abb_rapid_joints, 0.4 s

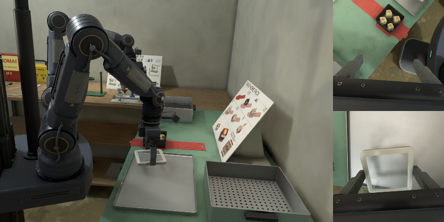R joints 7 15 13 120 -30 52 35, 368 -212 50, 0 0 -100, -14 -99 0, 104. L joints -25 5 -24 100 10 70 -81, 409 174 214, 10 -46 -88, -98 -21 0, 110. Torso joints 472. Base. Camera 79 -1072 507, 35 89 -30, 93 -36 5
T_ROB_R: MoveAbsJ [6.5,15.1,13.4,119.9,-30.2,51.8,35.0], vmax, fine, tool0;
T_ROB_R: g_MoveTo 103.7;
T_ROB_L: MoveAbsJ [-24.9,4.5,-24.0,100.3,9.8,70.1,-81.1], vmax, fine, tool0;
T_ROB_L: g_MoveTo 110.0;
Set_torso [472.2];
Set_base [0.0,0.0,0.0];

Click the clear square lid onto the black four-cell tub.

T_ROB_R: MoveAbsJ [-7.3,23.2,16.2,109.2,-29.6,57.5,56.3], vmax, fine, tool0;
T_ROB_R: g_MoveTo 97.0;
T_ROB_L: MoveAbsJ [-24.8,4.6,-24.0,100.2,9.9,70.1,-81.1], vmax, fine, tool0;
